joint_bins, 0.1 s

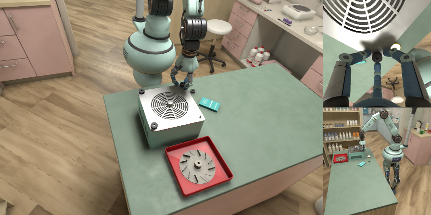R joints 97 29 107 6 45 167, -61 -477 1005, 0 0 -100, -3 100 0, 34, tips 0 -25 147, 23 11 147, -20 13 146. Torso joints 318. Base. Camera -414 -1051 1560, 28 62 -74, 94 -34 7

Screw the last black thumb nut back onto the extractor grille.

128 127 128 128 128 128 64 128 128 128 128 128 128 128 126 128 128 128 128 128
